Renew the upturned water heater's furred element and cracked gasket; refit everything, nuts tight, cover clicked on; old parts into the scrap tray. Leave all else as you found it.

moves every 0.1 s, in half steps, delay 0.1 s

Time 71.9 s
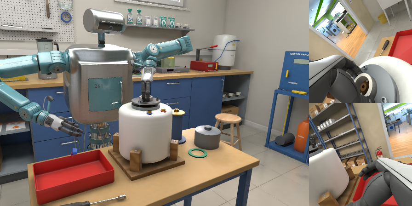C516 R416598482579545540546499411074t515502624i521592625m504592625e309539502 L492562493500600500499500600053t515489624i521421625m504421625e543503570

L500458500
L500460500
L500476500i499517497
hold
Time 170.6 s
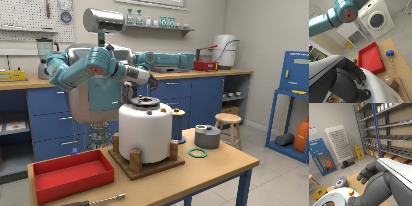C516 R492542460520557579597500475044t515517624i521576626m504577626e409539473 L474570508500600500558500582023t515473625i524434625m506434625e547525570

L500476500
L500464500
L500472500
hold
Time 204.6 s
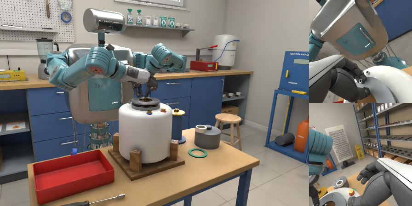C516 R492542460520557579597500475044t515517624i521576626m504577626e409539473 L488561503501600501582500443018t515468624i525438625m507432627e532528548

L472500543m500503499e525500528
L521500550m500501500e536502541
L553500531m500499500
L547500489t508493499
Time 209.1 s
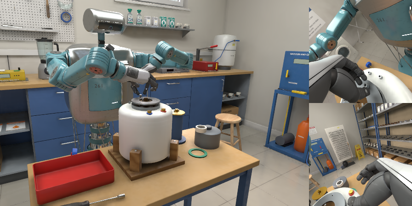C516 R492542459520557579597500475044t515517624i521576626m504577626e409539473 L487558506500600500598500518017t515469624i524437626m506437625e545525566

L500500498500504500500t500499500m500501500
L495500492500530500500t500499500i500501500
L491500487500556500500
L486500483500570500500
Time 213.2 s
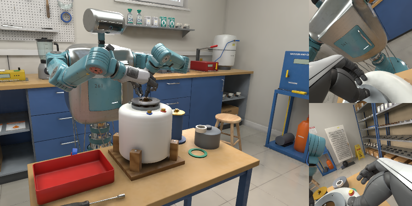C516 R492542460520557579597500475044t515517624i521576626m504577626e409539473 L490561508500600500583500444017t514469625i524438625m506437625e536529552

L450500465m499507498
L453500509m499506498
L478500548m500501500
L521500552
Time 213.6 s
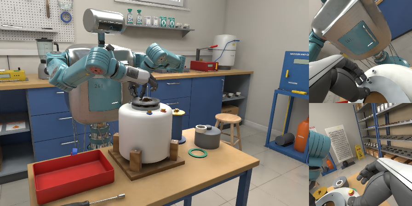C516 R492542459520557580597500475044t515517624i521576626m504577626e409539473 L483561503500600500582500443016t516468625i524437626m506438625e531528547

L553500529
L549500489t510494499e505494508
L520500452t503497499e475488470
L475500448e464490459
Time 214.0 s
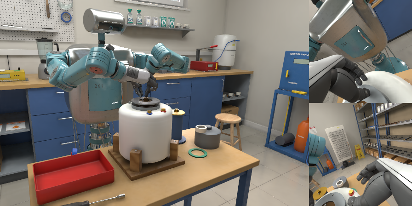C516 R492542460520557579597500475044t515517624i521576626m504577626e409539473 L490561508500600500583500444017t515469625i524437625m506438626e536528552

L448502465t499500500m498508497
L455500508m499506498
L478500548m500501499
L521500552
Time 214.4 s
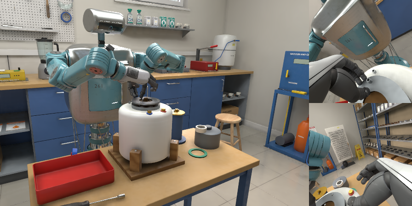C516 R492543459520557580597500475044t515517624i521576626m504577626e409539473 L483561503500600501582500443016t515468624i524437626m506438625e531528547

L553500529m500499500
L547500489t508494500
L520500452e475490470
L477500448t501499500e464488459
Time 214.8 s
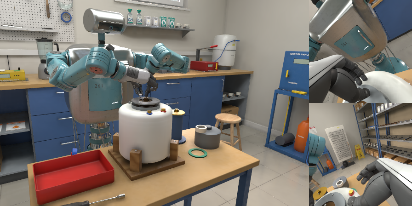C516 R492542460520557579597500475044t515517624i521576626m504577626e409539473 L490561508500600500583500444017t515469624i524437625m506438625e536529552

L450500461m499508498e466492463
L456500478m500508498
Lm500503500
Lm500501500
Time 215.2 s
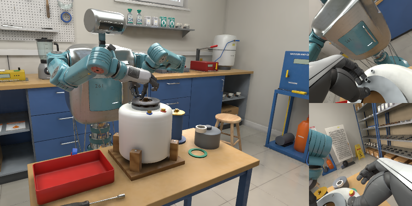C516 R492542460520557579597501475044t515517624i521576626m504577626e410539473 L484561501500600500582500443016t516468624i524437626m506438625e530527546

L502500502m500499500
hold
L505500510m500499500
L515500531
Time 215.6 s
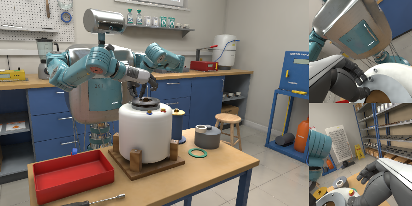C516 R492542460520557579597500475044t515517624i521576626m504577626e409539473 L483561500500600500582500443015t516468624i524437625m506438625e529527545

L521500534500482500500
L518500518500454500500
L510500503500448500500t499495500i500505500m500504500
L504502498500470502500
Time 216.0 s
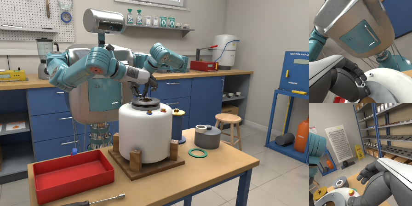C516 R492542460520557579597500475044t515517624i521576626m504577626e409539473 L486561505500600500590500457015t516468624i524437625m506438625e536528553

Lt500495500i500505500m500505500
Lt500495500i500506500m500499500
Lt500495500i500506500
Lt500495500i500501500
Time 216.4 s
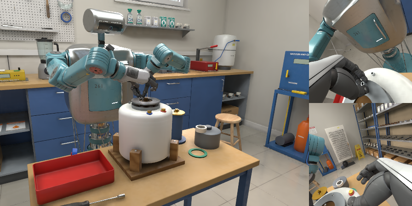C516 R492542459520557580597500475044t515517624i521576626m504577626e409539473 L487561505500600500595500469006t515463625i524443626m506442625e539529555

Lt500499499i499502499m500501500
Lt501496498i499504498m500503499
Lt501492497i498507498m500505499
Lt501491497m500504498
L500498500500482500500t501494498i499504498m500502499e509490515
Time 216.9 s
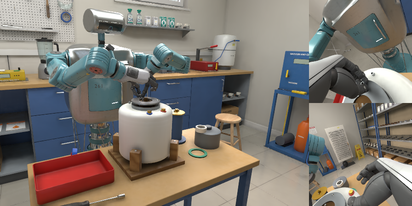C516 R492542460520557579597500475044t515517624i521576626m504577626e409539473 L487561505500600500595500469002t515460624i524445626m506441625e539529555

L500498500500450498500i499504498
L500498502500432500500i499505498
L500494502500436502500i499504499
L500488500500454502500
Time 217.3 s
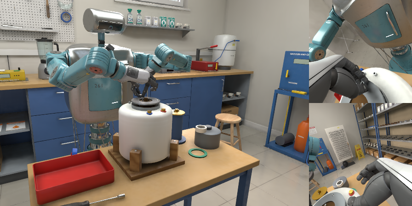C516 R492542460520557579597500475044t515517624i521576626m504577626e409539473 L487561506500600500600500498001t514460624i524446625m506442625e543528562

L498482498500478500500
L498482498
Lm500504499
Lt500497499i499502499m500501500
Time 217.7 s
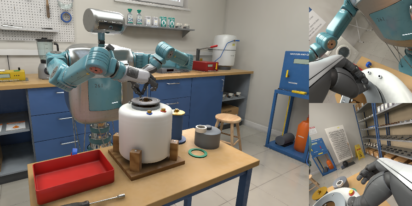C516 R492542460520557579597500475044t515517624i521576626m504577626e409539473 L487558506500600500598500519000t516457623i524447625m506443624e545527566

Lt500496499i499503499m500501500
Lt500500501i500502500m500502501
L500500500t500509501i500495500m500497501
Lt500513501i501489500m500492501
hold
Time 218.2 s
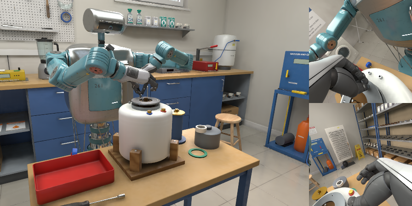C516 R492542459520557579597500475044t515517624i521576626m504577626e409539473 L487558506500600500598500518000t515458624i524447625m506445625e545527566

hold
Li500497500
hold
L500500498500504500500i499501500m500501500
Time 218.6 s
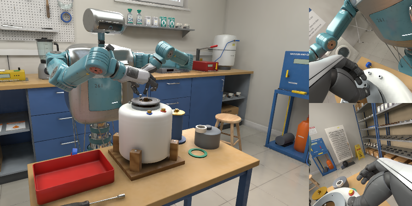C516 R492542459520557579597500475044t515517624i521576626m504577626e409539473 L487558506500600500598500518017t515469624i524437625m506437625e545526566

L495500492500528500500e485496471
L491500487500556500500e471498447
L486500483500570500500t500499500e457500430
L486500483500572500500e451500428
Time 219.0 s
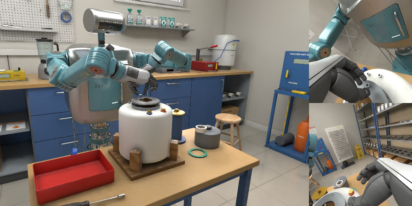C516 R492542460520557579597500475044t515517624i521576626m504577626e409539473 L485558504500600500600500491017t515469624i523438625m506437625e542526561

L489500485500568500500
L491504487500560500500
L493512491500540500500
L496518496498520498500
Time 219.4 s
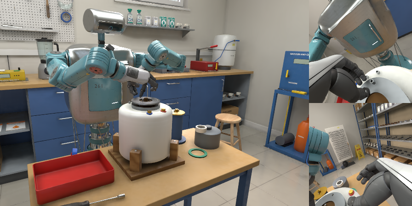C516 R492542459520557579597500475044t515517624i521576626m504577626e409539473 L483559501499600501585501448016t515468624i523438625m506437625e531526547

L500514500
L500506500
L500502500500500500500
hold
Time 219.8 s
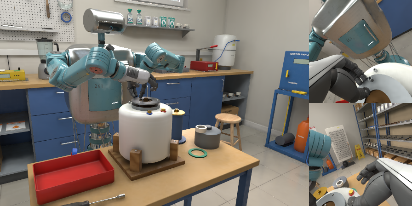C516 R492542460520557579597500475044t515517624i521576626m504577626e409539473 L483561500500600500582500443016t515468624i523438625m506437625e530528545

hold
L529500507
L554500519
L540500542e538500543
L511502557i500508499e536500545
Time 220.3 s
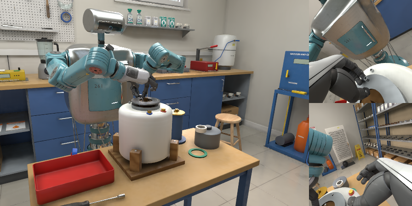C516 R491542459520557580597500475044t515517624i521576626m504577626e409539473 L487561502500600500582500443019t515468624i524430627m506437625e532528548

L474502541i500505499e514500517
L448500503i500501500m500503499
L460500462
L494500440t498499500
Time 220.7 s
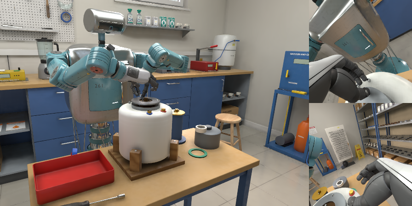C516 R492542460520557579597500475044t515517624i521576626m504577626e409539473 L484561509500600499582499443017t517470624i524438625m506437625e535528551

L528500461t494497500
L552500501500500500500t496498500
L540500540t499499500
L514502559e536500543
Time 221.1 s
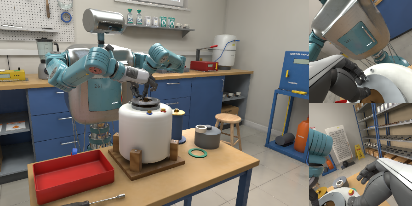C516 R491542459520557580597500475044t515517624i521576626m504577626e409539473 L487561502500600500582500443019t516469625i524431627m506438625e532528548

L476502542i500506499m501500500
L452500507i500501500
L460500462
L488500439
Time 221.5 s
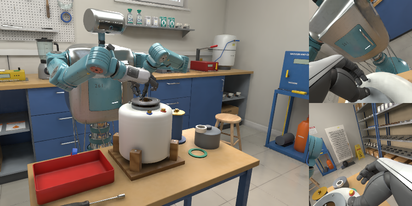C516 R492542460520557579597500475044t515517624i521576626m504577626e409539473 L484561509500600499583500444016t516469625i524439625m506438625e535528551

L497500452t494497499
Lt497498499
hold
hold
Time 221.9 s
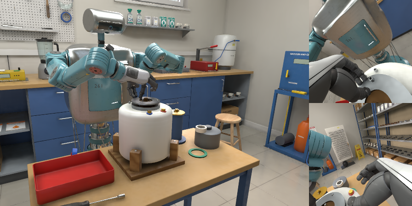C516 R492542459520557580597500475044t515517624i521576626m504577626e409539473 L482561500500600500583500443016t516469624i524438626m506438625e529528545

hold
L495500531
L498500558e536502539
L525500554e538500543
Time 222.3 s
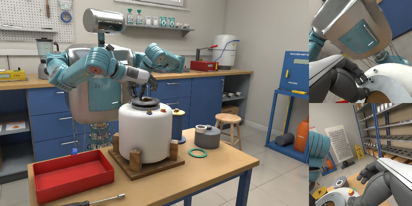C516 R492542459520557580597500475044t515517624i521576626m504577626e409539473 L482561503500600500582500443016t515468624i524438626m506438625e531528547

L551500527e529500535
L547500489t509494500e504498504
L522500452t504497500
L477500448t501499500
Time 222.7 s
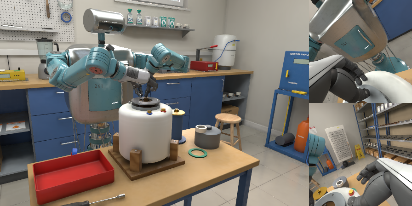C516 R492542460520557579597500475044t515517624i521576626m504577626e409539473 L490561508500600500583500444016t514469624i524438626m506438625e536528553

L448502465
L453500509m500506498
L478500548i499503499m500501499
L523500552e538500545
